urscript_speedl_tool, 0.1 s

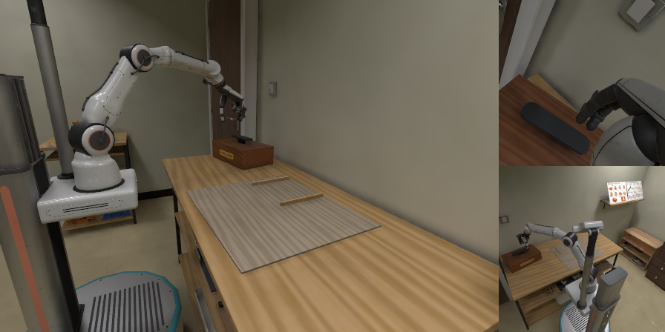R -102 165 1503, 0 100 2, 82 -1 58, 89, tips 21 11 177, 34 122 178, 9 122 178, -14 57 94, -30 55 85. Base. Camera 440, 0 29 96, 100 -1 0

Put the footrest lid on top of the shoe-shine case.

speedl(in_tool([0.000, -0.004, -0.005, 0.00, 0.00, 0.00]), a=5)
rq_move(88)
set_thumb([0.000, 0.000, 0.000])
set_index([0.000, 0.000, 0.000])
set_middle([0.000, 0.000, 0.000])
set_ring([0.000, 0.000, 0.000])
set_little([0.000, 0.000, 0.000])
set_base([0.000, 0.000, 0.00])
